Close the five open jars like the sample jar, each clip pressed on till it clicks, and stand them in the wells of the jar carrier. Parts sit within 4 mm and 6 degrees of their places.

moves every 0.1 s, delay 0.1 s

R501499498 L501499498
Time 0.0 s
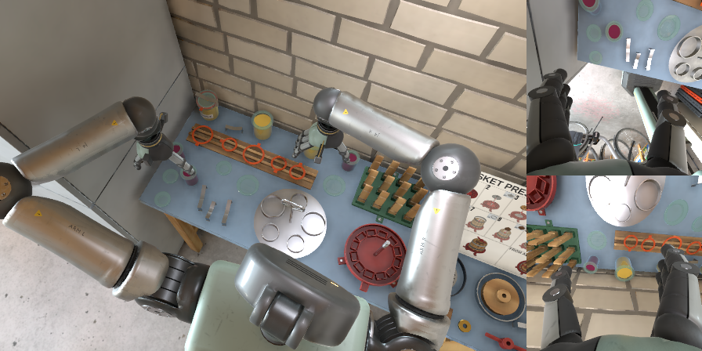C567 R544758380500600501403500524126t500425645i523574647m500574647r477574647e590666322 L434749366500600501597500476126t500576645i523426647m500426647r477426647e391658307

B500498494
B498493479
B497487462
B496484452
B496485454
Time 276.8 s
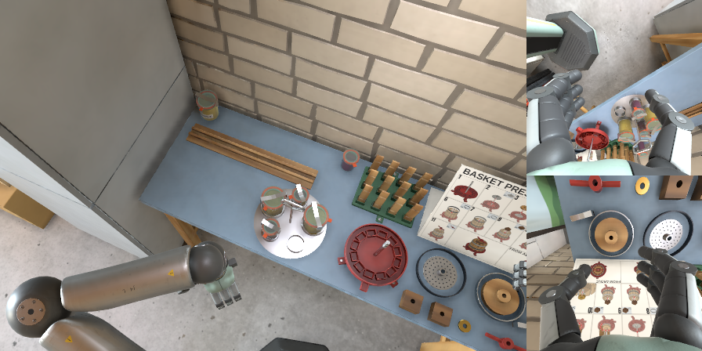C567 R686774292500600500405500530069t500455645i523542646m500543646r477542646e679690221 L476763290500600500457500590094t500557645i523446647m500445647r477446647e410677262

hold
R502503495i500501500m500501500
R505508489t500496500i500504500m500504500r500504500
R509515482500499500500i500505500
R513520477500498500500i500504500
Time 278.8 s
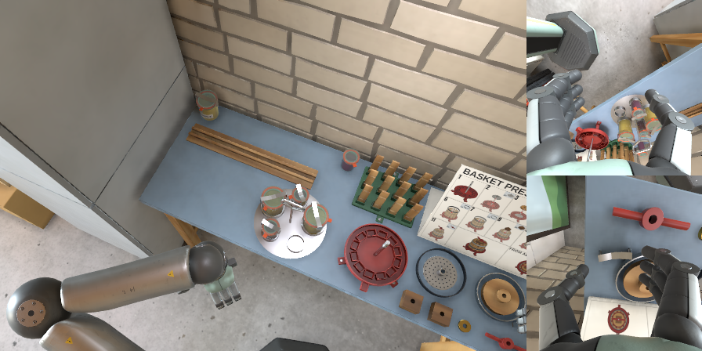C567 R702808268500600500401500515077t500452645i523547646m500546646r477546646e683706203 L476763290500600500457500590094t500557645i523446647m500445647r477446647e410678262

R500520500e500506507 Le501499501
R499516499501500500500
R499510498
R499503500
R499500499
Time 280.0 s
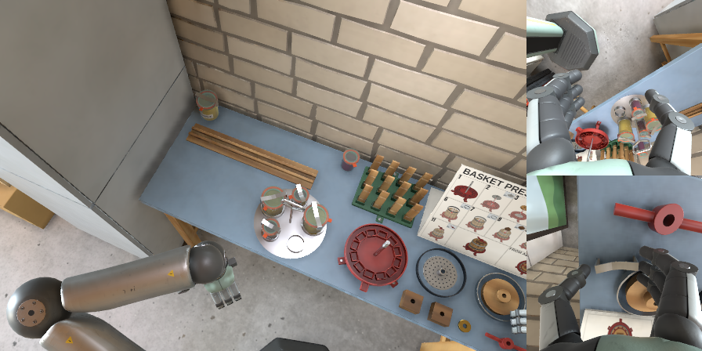C567 R703817269500600500401500515071t500454645i523544646m500543646r477543646e683708207 L476763290500600500457500590094t500557645i523446647m500445647r477446647e410677262

Rt500504500i500495500m500495500r500495500
Rt500502500i500499500m500498500r500499500
Rt500506499i500498500m500497500r500498500
Rt500511499i500496500m500495500r500497500
Rt500511498
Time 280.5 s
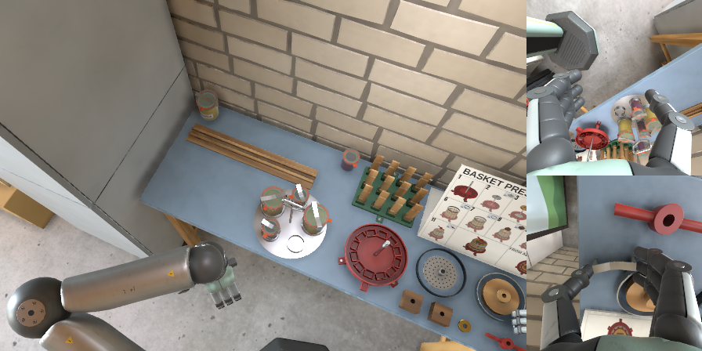C567 R703817269500600500401500515060t500461645i523536646m500539646r477537647e683708207 L476763290500600500457500590094t500557645i523446647m500445647r477446647e410677262

Rt500511498i500495499m500491499r500494499
Rt500510498i500495499m500488499r500495499
R499498499t500508499m500489499
R499492499t500506499i500499500m500490499r500499500
R497483501t500504500i500501501m500491500r500501501
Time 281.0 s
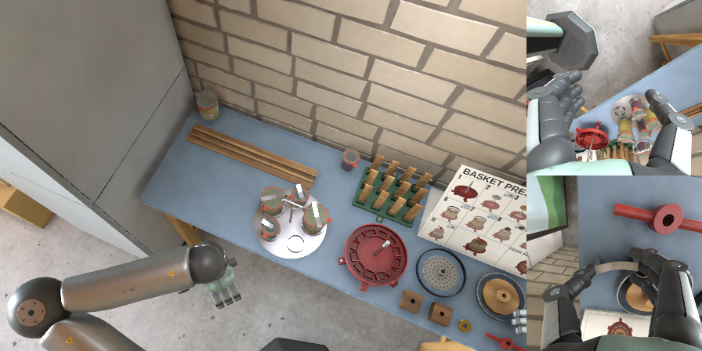C567 R703816269500600500401500515058t500465644i523529646m500541647r477531646e683708207 L476763290500600500457500590094t500557645i523446647m500445647r477446647e410677262

R491474506t500503500i500502501m500492500
R483469511t500502500i500503500r500502500
R474465518t500502500i500502500m500493499
R468463523t500502500
R466462525t500504500m500492499
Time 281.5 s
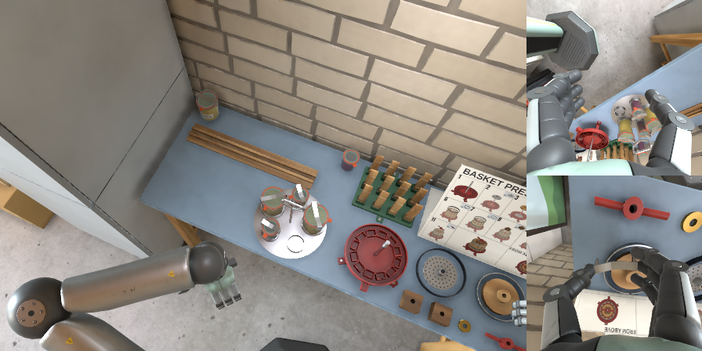C567 R696803273500600501401500515059t500463645i523532646m500540647r477533646e683707205 L476763290500600500457500590094t500557645i523446647m500445647r477446647e410677262

R465462525t500507499i500499500m500491499r500499500
R465463525t500509499i500498500m500490499r500498500
R466465524e495477526
R469468522t500508499m500491499e493472527
R474471519t500505499m500492499e493474522
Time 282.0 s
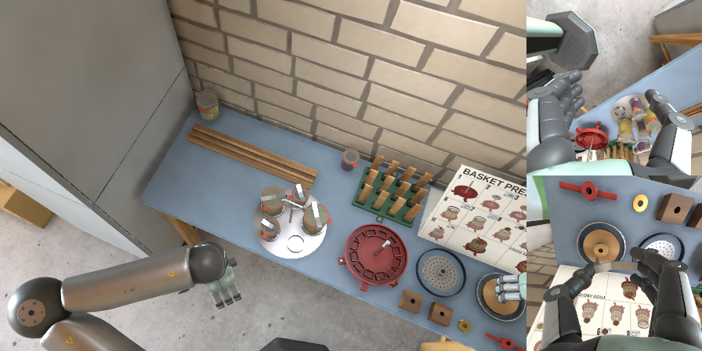C567 R675782288500600501401500515058t500464645i523531646m500540647r477532646e681699215 L476763290500600500457500590094t500557645i523446647m500445647r477446647e410677262

R479479513t500504499i500501500m500493499r500501500e494482517
R486486508t500503499i500502500r500502500e495487513
R493492504500501500500t500502499m500494499
Rt500502500
Rt500505499i500499500m500492499r500499500
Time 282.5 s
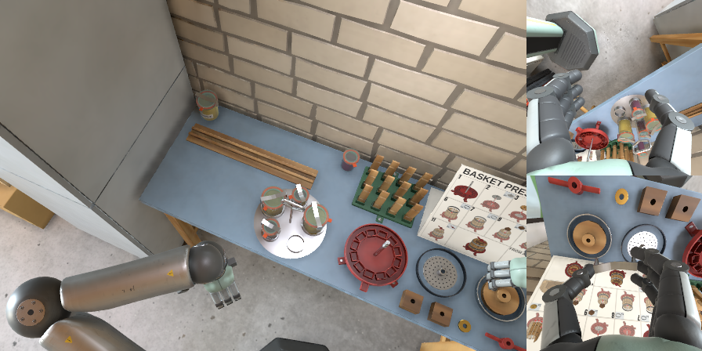C567 R667773294500600500401500516059t500462645i523532646m500539647r477533646e679690222 L476763290500600500457500590094t500557645i523446647m500445647r477446647e410677262

Rt500509499i500498500m500490499r500498500
Rt500512498i500496499m500490499r500496499
Rr500497500
Rt500508499i500499500m500491499r500499500
R500500498t500505500i500502501m500491500r500501501
Rt500503500m500492500r500503501
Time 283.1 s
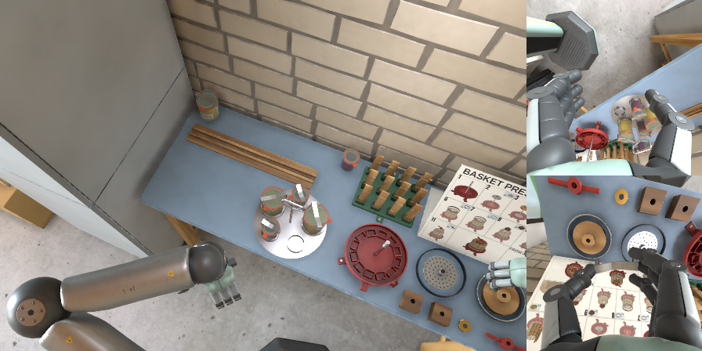C567 R667774294500600500401500516058t500464645i523529646m500540647r477530646e679690222 L476763290500600500457500590094t500557645i523446647m500445647r477446647e410677262

Rt500502500i500503500
Rt500502500i500502500m500493499
Rt500502500i500502500r500502500
B502502504
Rt500504499m500492499r500500499 B509509516
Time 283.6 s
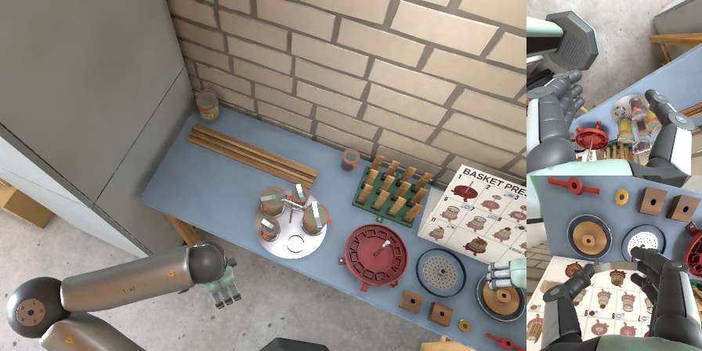C567 R668774293500600500401500516059t500462645i523532646m500540647r477532647e679690222 L476763290500600500457500590094t500557645i523446647m500445647r477446647e410677262

Rt500507499i500499500m500492499r500499499 B519518533
R496498503t500509498i500498499m500491499r500498499 B527527549
Ri500497500r500498500 B533534560
Rt500508499i500498500 B536538565
Rt500507499m500492499 B536537565
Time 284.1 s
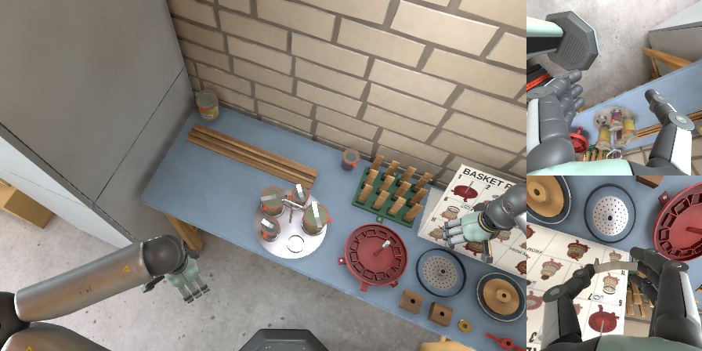C567 R638774328500600500400500499058t500463645i523530646m500540647r477531646e663690254 L449764294500600500442500582094t500557645i523446647m500445647r477446647e392678256

R501498495500500500500t500505499i500501500r500501500 B532533560
Rt500503500i500502500m500493499r500502500 B526527549
B518518533
Rt500502500i500502500r500502500 B509508516
Rt500504499i500501500m500492499r500501500
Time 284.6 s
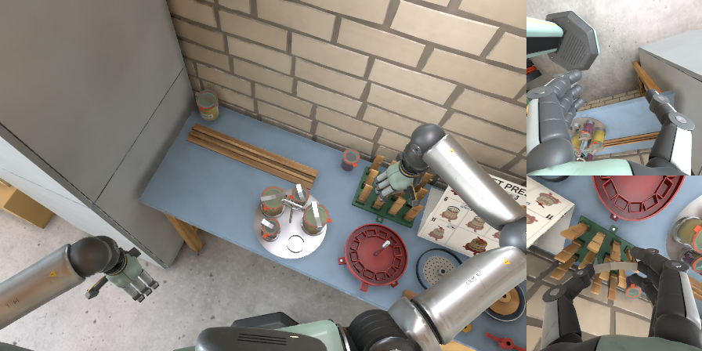C567 R598773359501600500402501482059t500463645i523531646m500540646r477532646e634690295 L418764292501600500429500570094t500557645i523446647m500445647r477446647e367677243

Rt500507499i500499500m500491499r500499500
Rt500509499i500498500m500490499r500498500
Rt500510499i500497500r500497500
Rt500509499i500498500
Rt500506499i500499500m500492499r500499500
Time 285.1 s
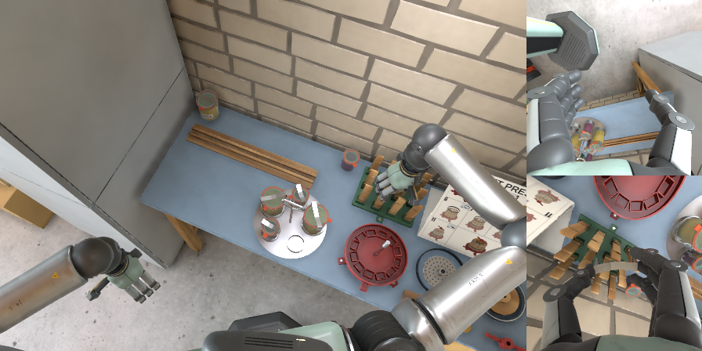C567 R599774359500600500402500481058t500464645i523530646m500540646r477531646e633690296 L420763292500600500429500570094t500557645i523446647m500445647r477446647e367677243

Rt500504499i500502500r500501500
Rt500503500m500493500r500502500
Rt500502500i500503500r500503500
hold
R499494499i500501500m500492499
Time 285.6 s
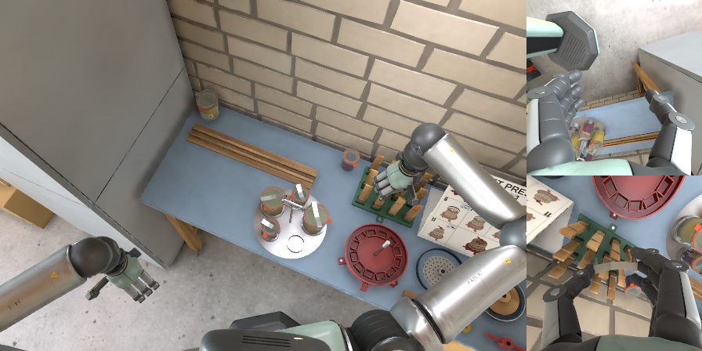C567 R599774359500600500402500481059t500463645i523531646m500540647r477532646e633690296 L420763292500600500429500570094t500557645i523446647m500445647r477446647e367677243

R498487500t500506499i500499500m500491499r500499500e496489502
R491483504t500509499i500497500m500490499r500498500e491483507
R482482510r500497500
R471487518m500491499r500498500
R463494524t500506499i500501500m500492499r500500501
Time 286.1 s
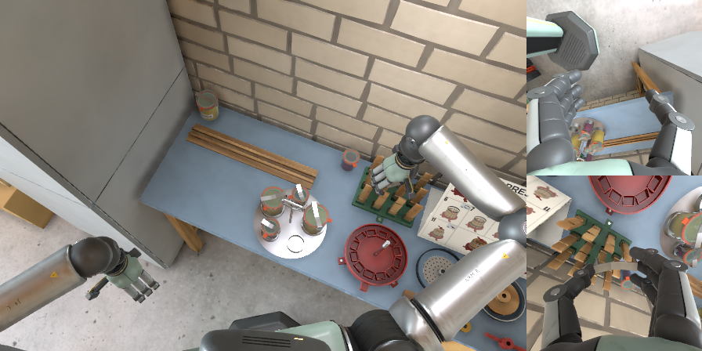C567 R594767363500600500402500481058t500463645i523530646m500540647r477531646e630685299 L420763292500600500429500570094t500557645i523446647m500445647r477446647e367677243

R463504530t500504499m500493499r500502500
R469511535t500503499i500502500
R478519538t500502500i500502500m500493500r500502500e462502534
R488524539e463508531
R496528539t500504499m500492499e465516529
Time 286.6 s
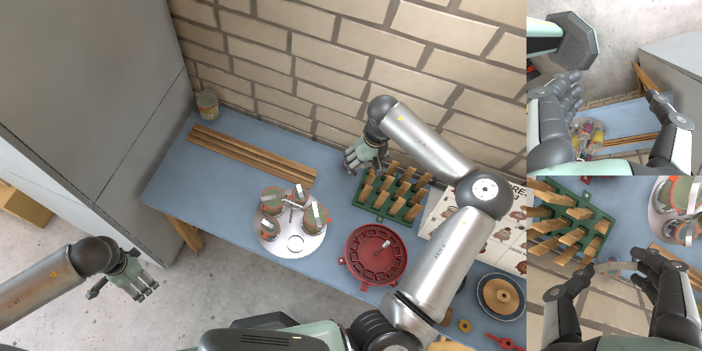C567 R578771379500600499402500481059t500463645i523531646m500540647r477532646e612681316 L419763292500600500429500570094t500557645i523446647m500445647r477446647e367677243

R501530537t500507499i500499500m500491499r500498500e466520526
R504528533t500509499i500498500m500490499
R505524528t500509499
R503517521t500508499m500492499
R502511514t500506499m500492499e480519511
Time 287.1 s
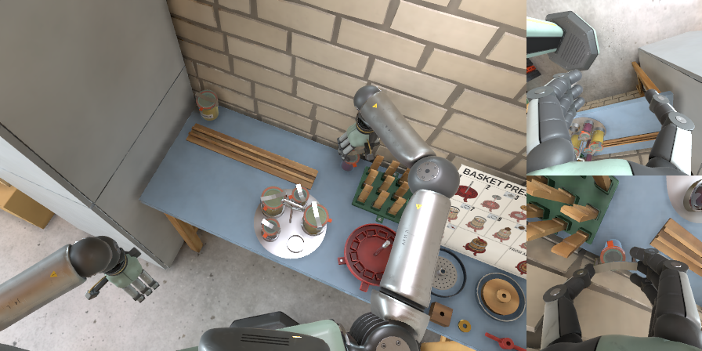C567 R577788399500600499402500481058t500463645i523531646m500539647r477531646e593691329 L420763292500600500429500570094t500557645i523446647m500445647r477446647e367677243

R502505507t500504499i500501500m500493499r500501500e490514506
Rt500503500i500502500m500493499r500502500
Rt500502500m500494499
R500499499501500500500
Rt500504499m500492499
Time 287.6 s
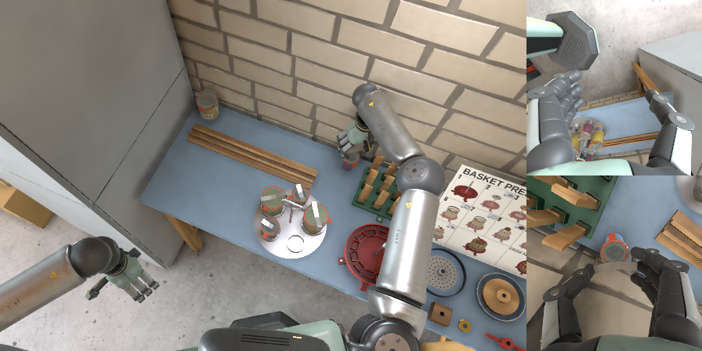C567 R577790402500600500402500481059t500462645i523532646m500540647r477533646e589696331 L420763292500600500429500570094t500557645i523446647m500445647r477446647e367677243

Rt500508499i500498500m500491499r500498500
R501504499500496499500t500509499
R501511499500492499500m500490499
R500516499500493500500t500507499m500492500
R500518499t500504499i500501500m500493500r500501500
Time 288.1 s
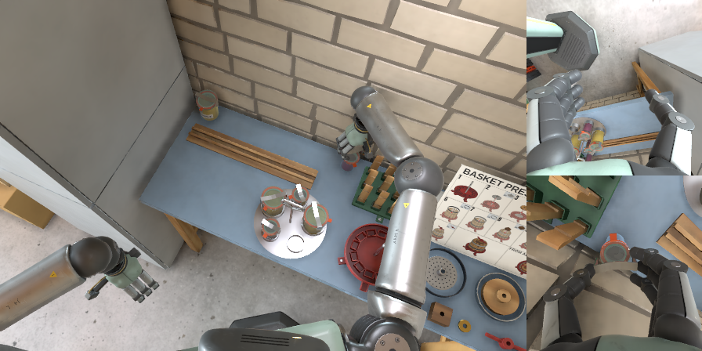C567 R577793403501600500403501476058t500463645i523530646m500540647r477531646e588697331 L420763292500600500429500570094t500557645i523446647m500445647r477446647e367677243

R500514498t500503499e497516503
R500510498t500502500i500502500m500493499r500502500
hold
Rt500503500m500492499
Rt500506499i500499500m500492499r500499500
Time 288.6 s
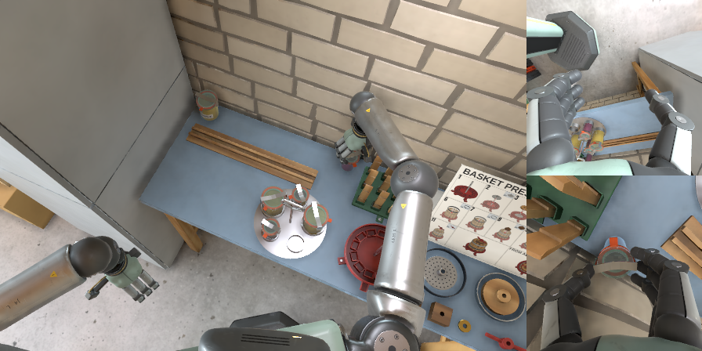C567 R577800403500600500404500473059t500462645i523532646m500539647r477533646e588703332 L420763292500600500429500570094t500557645i523446647m500445647r477446647e367677243

R500499498t500509499i500498500m500491499r500498500
Rt500508499m500492499
Rt500503500i500499500m500497500r500499500
Rt500499500i500501500m500499500r500501500
Rt500498500i500502500m500501500r500502500
Rt500498500i500503500r500503500
